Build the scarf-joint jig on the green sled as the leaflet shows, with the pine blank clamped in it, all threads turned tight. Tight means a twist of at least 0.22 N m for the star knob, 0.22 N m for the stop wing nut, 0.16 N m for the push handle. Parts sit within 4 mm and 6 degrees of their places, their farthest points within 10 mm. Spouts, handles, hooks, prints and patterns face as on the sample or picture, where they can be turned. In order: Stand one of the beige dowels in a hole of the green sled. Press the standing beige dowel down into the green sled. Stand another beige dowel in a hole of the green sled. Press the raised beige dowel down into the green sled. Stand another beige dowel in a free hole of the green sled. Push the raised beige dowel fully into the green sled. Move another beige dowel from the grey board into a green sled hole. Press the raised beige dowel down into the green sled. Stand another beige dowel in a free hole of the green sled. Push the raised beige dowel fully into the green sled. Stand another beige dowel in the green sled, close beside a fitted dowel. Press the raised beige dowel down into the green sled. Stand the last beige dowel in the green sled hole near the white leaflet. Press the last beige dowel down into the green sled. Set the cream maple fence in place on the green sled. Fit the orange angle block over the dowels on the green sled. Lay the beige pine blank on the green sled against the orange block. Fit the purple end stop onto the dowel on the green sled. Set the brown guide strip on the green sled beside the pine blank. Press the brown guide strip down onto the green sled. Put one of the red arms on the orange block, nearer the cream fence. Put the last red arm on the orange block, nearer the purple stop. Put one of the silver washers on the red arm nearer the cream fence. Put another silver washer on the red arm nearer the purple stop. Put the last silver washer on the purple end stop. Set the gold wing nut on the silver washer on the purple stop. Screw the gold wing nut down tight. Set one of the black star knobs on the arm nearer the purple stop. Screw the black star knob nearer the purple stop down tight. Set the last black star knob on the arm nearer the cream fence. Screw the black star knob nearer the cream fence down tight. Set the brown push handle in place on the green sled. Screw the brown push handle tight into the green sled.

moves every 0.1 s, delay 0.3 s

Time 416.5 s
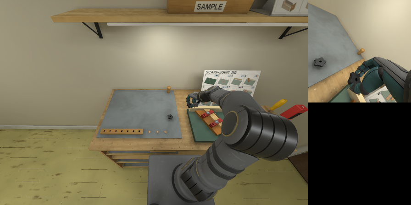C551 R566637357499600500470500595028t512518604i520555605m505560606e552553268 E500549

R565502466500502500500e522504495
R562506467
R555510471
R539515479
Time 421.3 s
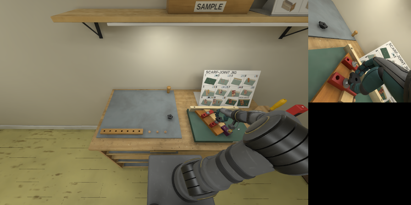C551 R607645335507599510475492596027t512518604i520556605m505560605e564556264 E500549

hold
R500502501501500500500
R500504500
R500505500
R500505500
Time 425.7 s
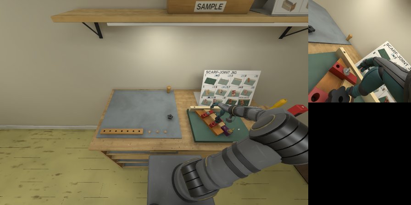C551 R608646348495598518475482595058t515507605i520578605m505578606e575562268 E500549

R473500491t502492500
R471500503t504494500
R476500516t506497500
R484500526500499500500t506500500
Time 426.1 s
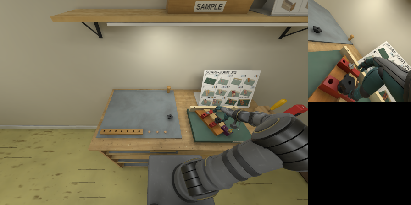C551 R608647339495598518473481595063t508503604i520578605m505578606e572560265 E500549

R498501530t506503501
R510501529t503505501
R522500519t501506501
R529500507500499500500t497507501
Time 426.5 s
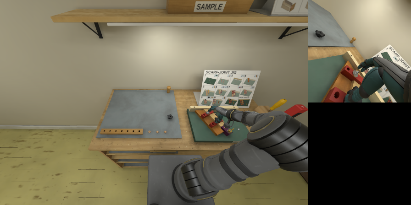C551 R600647342495598518473482594070t512495604i520578605m505578606e569558266 E500549

R530500492t494504500
R525501481t492501500
R513501472t493497499
R500501470500499500500t495493499
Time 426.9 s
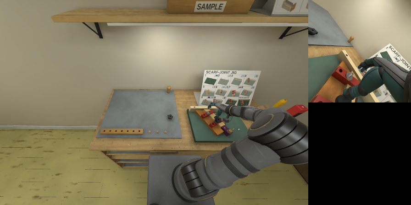C551 R604647349494598518472482594063t520502605i520578605m505578606e574561269 E500549

R487500474t498492499
R477500483t501491499
R472500496500499500500
R472500508t505495500
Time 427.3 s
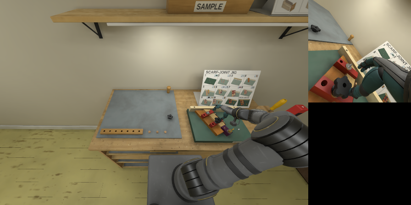C551 R609647342494598518471481594058t510507605i520578605m505578606e575561267 E500549

R479500520t506499501
R488500528t506501501
R503501530500499500500t505503501e515510509
R516501526t503506501e521513509
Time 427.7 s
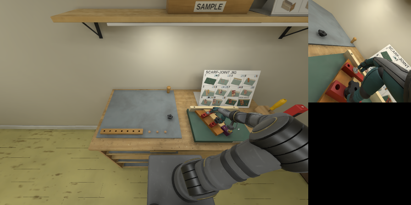C551 R602647339494598518470481594068t508497603i520578605m505578606e570558265 E500549

R526501515t500507501
R531500502t495506500
R528500488500499500500t493503500
R521501477t492499499
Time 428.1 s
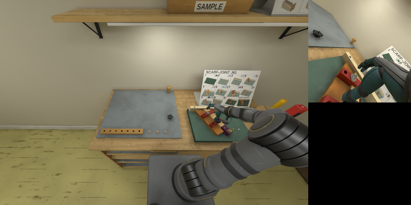C551 R601647347494598517470482594069t519496604i520578605m505578606e573560268 E500549

R508501471t493495499
R495501470t496493499
R482500477500499500500t499492500
R474500487t502492500
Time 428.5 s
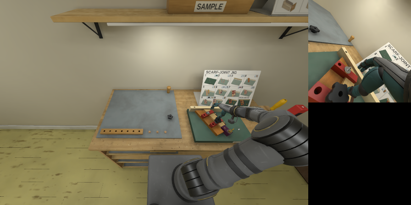C551 R608647346494598517469481593057t514508605i520578605m505578606e577563268 E500549

R472500501t504494500
R474500513t506497500
R483500524500499500500t506500501
R493501529t506502501
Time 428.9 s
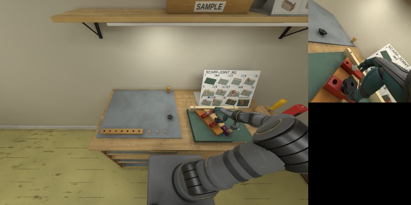C551 R605647339494598518468481593065t507500604i520578605m505578606e573560265 E500549

R508501529t503504501
R520501523t501507501
R528500510t498508501
R531500496500499500500t494505500
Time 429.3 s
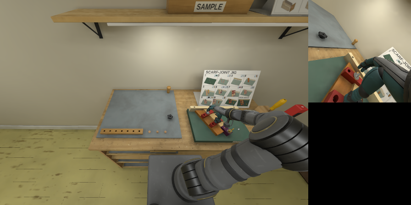C551 R599647344494598517467481593071t514494604i520578605m505578606e571559267 E500549

R526500483t492502500
R517501474t492497499
R503501470t495494499
R490501472500499500500t498492499
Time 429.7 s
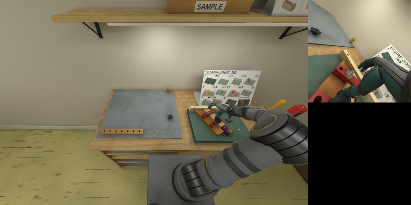C551 R605647348493598517467481593060t518505605i520578605m505578606e576563269 E500549

R479500481t500492499
R474501490499499500500t503493500
R485502494495499498500t504495500
R501504494490500496500t506498501
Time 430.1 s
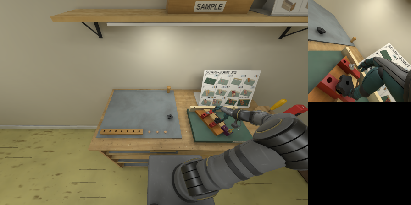C551 R608648340493598517466481592060t508505604i520578605m505578606e575562266 E500549

R512505494486500495500t506501501
R515505494485500494500t503503501
R511503496489500496500t501503500
R506502498493500497500
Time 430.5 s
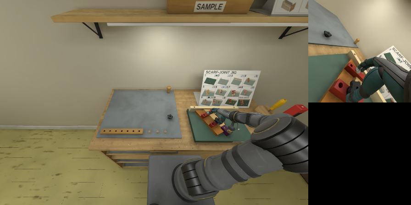C551 R603648337495599514465485593068t511497604i520578605m505578606e571559265 E500549

Rt499502500
hold
hold
hold
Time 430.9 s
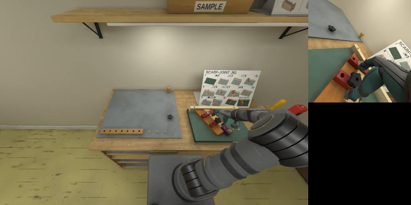C551 R607650335500600500465499594065t513500604i520578605m505578606e571560267 E500549

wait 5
Rt500505500i500495500m500495500
hold
Ri500495500
Rt500504500i500495500m500495500
Rt500504500i500495500m500495500
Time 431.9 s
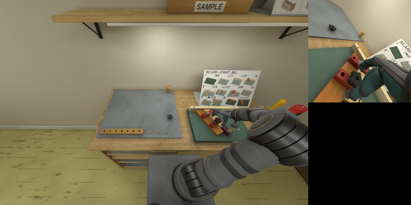C551 R607650335500600499465501594063t513502605i520577605m505577606e571560268 E500549

Rt500504500i500495500m500495500
Rt500504500i500495500m500495500
Rt500504500i500495500m500494500
Rt500504500i500495500m500494500
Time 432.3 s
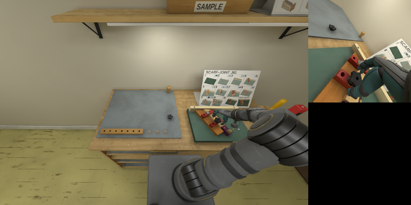C551 R607650335500600499465501594051t513507605i520570605m505571606e571560268 E500549

Rt500504500i500495500m500494500
Rt500504500i500495500m500494500
Rt500504500i500495500m500499499
Rt500504500i500495500m500500499
